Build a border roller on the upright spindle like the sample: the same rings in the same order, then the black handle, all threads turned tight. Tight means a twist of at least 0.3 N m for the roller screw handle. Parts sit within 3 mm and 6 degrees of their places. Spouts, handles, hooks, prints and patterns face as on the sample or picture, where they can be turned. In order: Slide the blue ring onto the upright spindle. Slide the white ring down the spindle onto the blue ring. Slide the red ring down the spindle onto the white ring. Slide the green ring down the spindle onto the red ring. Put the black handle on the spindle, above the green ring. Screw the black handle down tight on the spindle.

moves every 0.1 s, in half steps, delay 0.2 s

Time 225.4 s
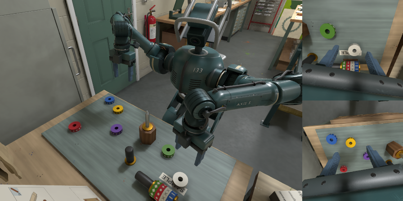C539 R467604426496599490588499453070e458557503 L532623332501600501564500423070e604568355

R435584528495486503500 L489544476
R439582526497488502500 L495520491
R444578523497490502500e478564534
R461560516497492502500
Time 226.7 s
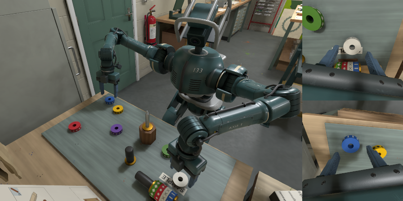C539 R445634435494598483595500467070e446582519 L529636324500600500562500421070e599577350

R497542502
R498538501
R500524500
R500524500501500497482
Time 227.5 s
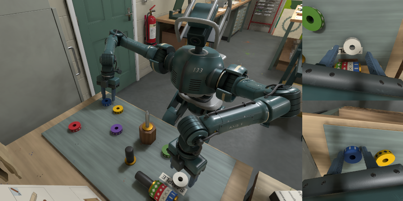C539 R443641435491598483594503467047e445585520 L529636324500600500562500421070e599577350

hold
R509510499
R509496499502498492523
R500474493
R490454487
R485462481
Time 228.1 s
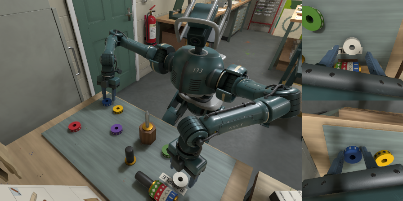C539 R444641435493598484595502467050e445585519 L529636324500600500562500421070e599577350

R484480479
R490494487
hold
hold
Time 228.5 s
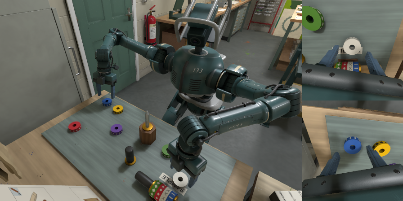C539 R441634432495599484595500468070e445582516 L529636324500600500562500421070e599577350

hold
hold
R502510499500500500494
R502524499
R502538499
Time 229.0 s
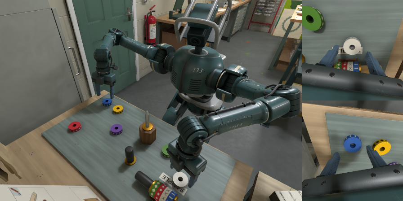C539 R441634431494598484595500468070e445582515 L529636324500600500562500421070e599577350

R503544501
R503538501
R502526499
R500512500
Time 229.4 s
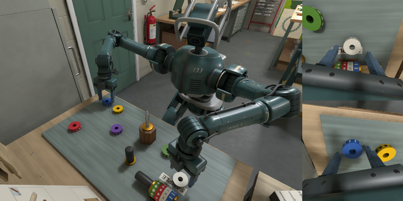C539 R441642431495599484595500468064e444584515 L529636324500600500562500421070e599577350

R500504500
R500500500
R500500500500500500482
hold
hold
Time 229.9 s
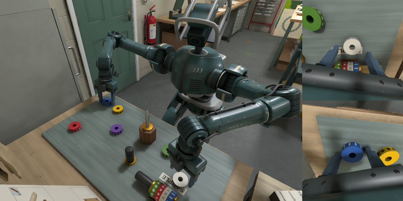C539 R441644431494599484595500468064e444586515 L529636324500600500562500421070e599577350

hold
hold
R500500500500500500496
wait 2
R501486497
R507470492e504482495
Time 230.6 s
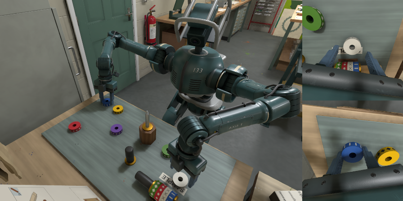C539 R441644431494599484595500468050e444586515 L529636324500600500562500421070e599577350

R523454475500502500500e506468478
R539444459e507458457
R553438444500502500500e510452441
R560438436500502500500e515450434
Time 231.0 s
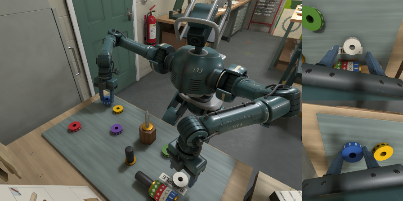C539 R443639429495598484594500467050e445582513 L529636324500600500562500421070e599577350

R562438435e519452429
R563440434500502500500e525454428
R564444431e530456427
R564446431498502501500
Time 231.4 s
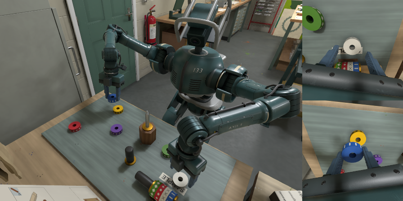C539 R456625416494599484594500466050e448571499 L529636324500600500562500421070e599577350

R566446430498504501500
R566448430
R568450429e551470424
R567452427499502498500e557472423
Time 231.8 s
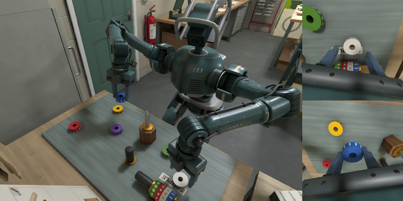C539 R470613401493598484593500464050e455563482 L529636324500600500562500421070e599577350

R567456427e560480424
R568462426500502500500e565488424
R569470428e567494424
R565482433498504501500e566502430
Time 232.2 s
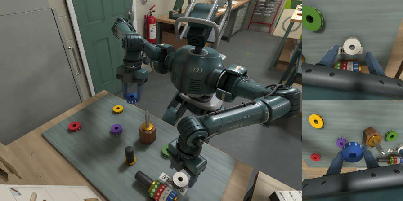C539 R484602385494599484593500463050e467557465 L529636324500600500562500421070e599577350

R546500451e544508452
R524514473e520508475
R507512492
R502506499
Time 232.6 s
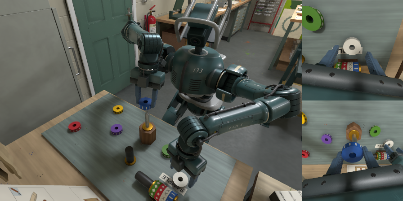C539 R498599371493599484592500461050e480557451 L529636324500600500562500421070e599577350

hold
hold
R498510501 L500510500500500500494
R498520501502498499500 L501522502
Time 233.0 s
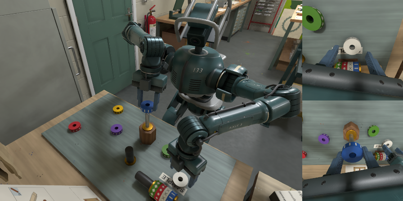C539 R499600370493598484592500461050e481558450 L529636324500600500562500421070e599577350

R498528501 L501536502
R498530501 L500544500
R500534500 L500538500
R500538500 L500524500500500500482
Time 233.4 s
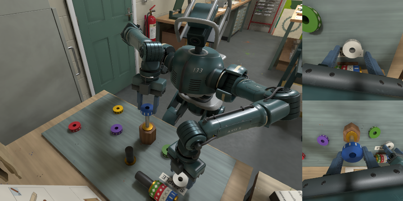C539 R498605370493599485592500462050e479559450 L529641324500600500562500421064e599579349

R500552500
R498562501499500498500 L500502500
R500560500e487514498
R501550502
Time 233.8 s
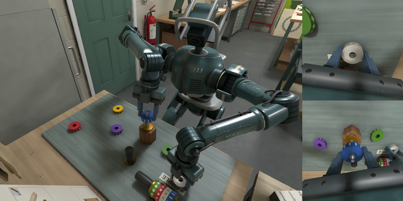C539 R498615370493599484592500461050e477562449 L529646324500600500562500421050e599581348

R501534502 L500500500500500500495
R500522500
R500510500
hold
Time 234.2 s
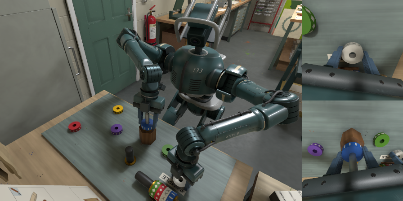C539 R498624370494599484592499462050e474564449 L529646324500600500562500421050e599581348

hold
R500502500500500500520
hold
hold
hold
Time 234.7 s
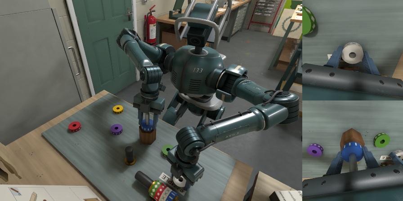C539 R498625370494599484592500461054e474565449 L529646324500600500562500421050e599581348

hold
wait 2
R500498500
R500488500 L498492501
R500470500 L498474501
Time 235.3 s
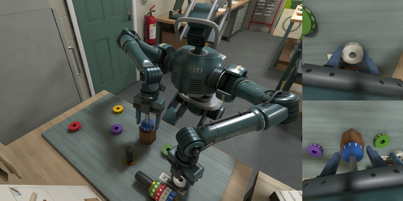C539 R498625370494599484592499461070e474565449 L529646324500600500562500421050e599581348

R497444499 L494446510e497474511
R496416500 L488420523500502500500e494462517
R488398503 L478406538e486458520
R477392504500502500500 L469406550500504500500e478458522
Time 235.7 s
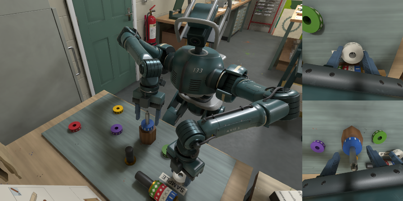C539 R498616370494599484592499461070e475563449 L528638325500600500562500421050e599579349

R460396507499504503500 L461412561e471458526
R440408509499506503500 L459420570500504500500e468460528
R419432512498508501500 L455426574502506499500e462462531
R399464517497510502500 L453430578502506499500e456464532
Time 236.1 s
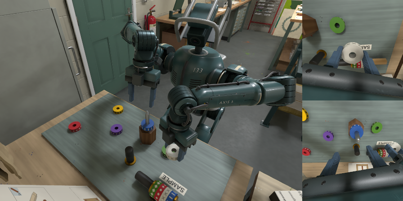C539 R491593372493598484592500460070e479558452 L521618337500600500560499420050e594569354

R391496519497510502500 L448438583500506500500e454468536
R391522519497508502500 L448444585500506500500e453470539
R393540518497508502500 L449456587501506502500e450474538
R397550518497510502500 L448472585501506502500e450480538
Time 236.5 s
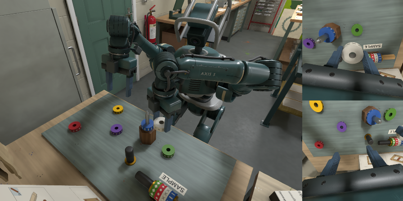C539 R470587375491598482589500454070e475557455 L510604354500600500556499417050e585562361

R403558516499510503500 L456494569
R407564514499508503500 L474516543500502500500
R409570515497506502500 L489522518
R414572515497508502500 L496512505
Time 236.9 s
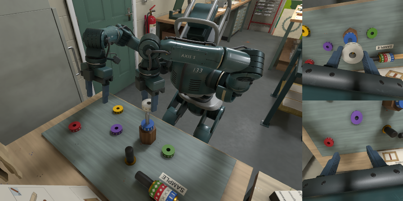C539 R448599379489598481585500448070e465563461 L500599370500600499553499416050e575557369

R414574515498508501500
R417576513498508501500e473536509 L502500499
R422580513497506502500e474536510
R429580513498506504500e476540507
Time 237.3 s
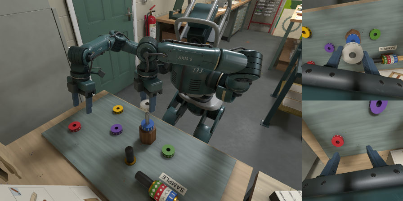C539 R429615382487597480582499443070e456572464 L500601371500600500553500415050e574558369

R440574512e480538502
R462554506500504500500
R481532504 L500500500
R494512501
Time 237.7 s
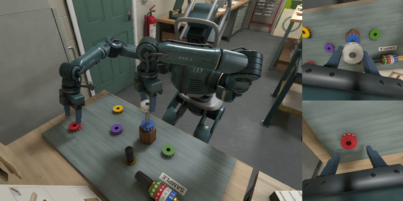C539 R415631385485597480580500440070e451580466 L500601371500600500553500415050e574558369

hold
hold
hold
hold
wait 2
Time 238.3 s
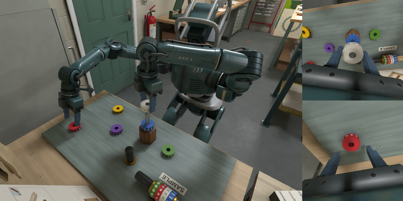C539 R413634385485597480580500439070e450582465 L500602371500600500553500415050e574558369

hold
R501510502498500501494 L499510498
R501522502 L497522495
R499536503500500500500 L497530495
R500544500 L499534498
R500538500 L500540500
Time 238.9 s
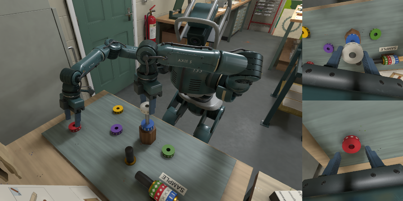C539 R414637385484596479579500439064e450583467 L499605371500600500553500415050e574559368

R500524500500500500482 L500548500e500510493
R498510501 L502554499
L500554500
R500502500 L499544498
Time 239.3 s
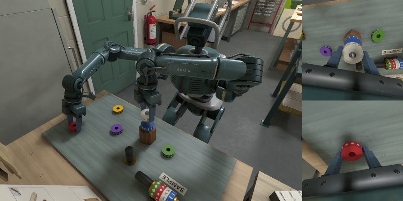C539 R413643385484597479580500439052e448586467 L499614371500600500553500415050e574561366

L500526500
R500502500500500500494 L500510500
hold
hold
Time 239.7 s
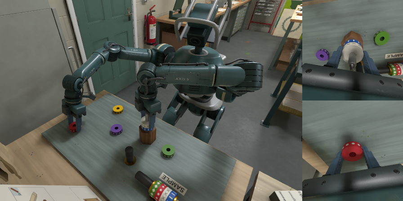C539 R413643385484597479579500439051e448586467 L499622371500600500553500415050e574564364

R502486499 L500502500499500498516
R508466498
R531442494 L500500500
R557428490 L500494500
R575426487e522448501 L500480500
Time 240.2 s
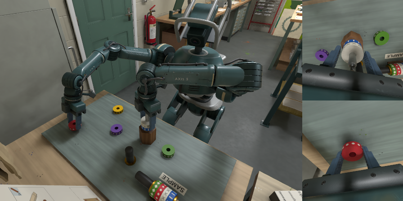C539 R415639385484597479579500439051e449585467 L499622371501600499553499415064e574564364

R586432485 L500464500
R591438485502498499500 L502436499
R592440484 L505412497e506472522
R596444482 L514400492501504502500e511468524
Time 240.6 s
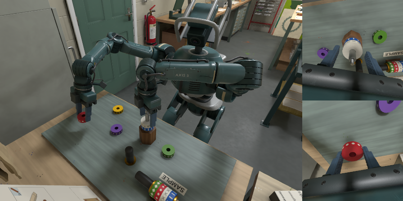C539 R432624382484597479580500439051e453575467 L499616370501600499553499415066e574563365

R597446484 L523400484499506503500e517472518
R598448483 L540412470498510504500e535478505
R598450483 L556432456497514506500e553484492
R600454482500498500500 L570468446495518507500
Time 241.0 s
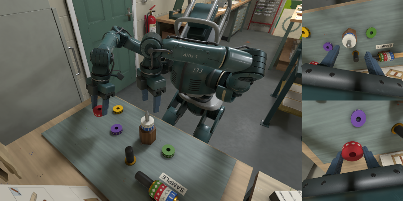C539 R452611379484597480580500440051e460566465 L503595368499600499550500414066e576557369

R602458481 L578502439495522507500
R602462481e551470476 L578530439496522509500
R603466482e554472474 L575548441498520508500
R603476482e554480474 L571560447497518506500
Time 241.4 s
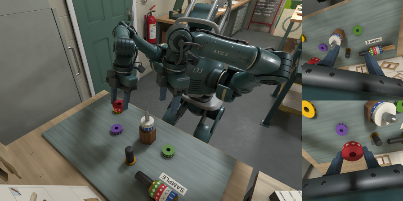C539 R474602375485597480581500441051e469560460 L518590356493600497537500407066e591557364

R596488482 L566566450497516506500
R569506488500498500500 L563566452500516507500e579550480
R536518495 L556564456500516507500
R512514497 L540552470498512504500
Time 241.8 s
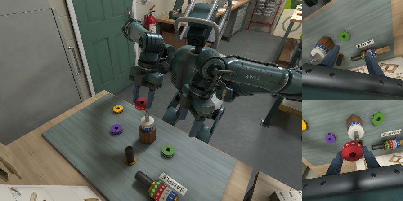C539 R495597371484597480581501441051e481555454 L534603345486599496525500403066e611567356

R502506499 L526534481498506501500
L511516491
L503504498
L500500500500500500500
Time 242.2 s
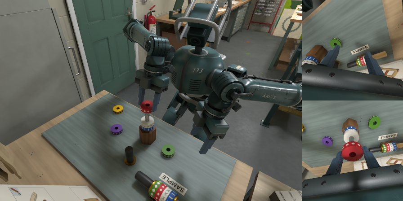C539 R498600370485597479581500441051e482555452 L541613339483598497517500401066e622575354

hold
hold
R500508500
R499518498
R499524498
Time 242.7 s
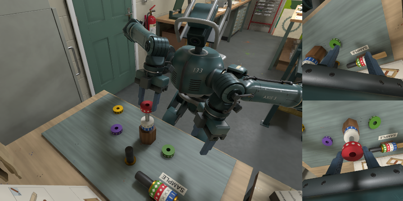C539 R498600370485597479581500441051e482555452 L542613339483598497517500401066e623576354

R500528500
R500532500
R500534500499500498500
R500538500
